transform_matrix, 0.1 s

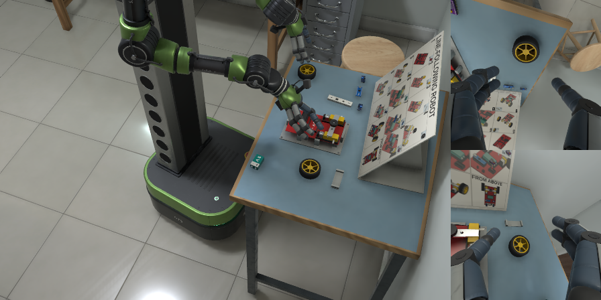R 528 -109 941, 86 -29 -42, -2 -85 53, 82, tips 0 -51 146, 12 49 147, -12 49 147. L 337 213 916, 38 14 -91, -35 94 0, 83, tips 0 51 146, 12 -49 147, -12 -49 147. Base. Camera 863 -981 2059, -36 48 -80, 83 55 -5
right matrix: 0.507 -0.021 0.861 0.528 0.450 -0.846 -0.285 -0.109 0.735 0.532 -0.420 0.941; gripper: 0.082; thumb: 0.000 -0.051 0.146; index: 0.012 0.049 0.147; middle: -0.012 0.049 0.147
left matrix: -0.856 -0.347 0.382 0.337 -0.318 0.938 0.139 0.213 -0.407 -0.003 -0.914 0.916; gripper: 0.083; thumb: 0.000 0.051 0.146; index: 0.012 -0.049 0.147; middle: -0.012 -0.049 0.147
base: 0.000 0.000 0.000

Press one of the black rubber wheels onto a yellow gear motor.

right matrix: 0.657 -0.159 0.737 0.534 0.136 -0.936 -0.324 -0.125 0.741 0.313 -0.594 0.937; gripper: 0.083; thumb: 0.000 -0.050 0.146
left matrix: -0.856 -0.348 0.383 0.337 -0.319 0.938 0.139 0.213 -0.407 -0.003 -0.913 0.916
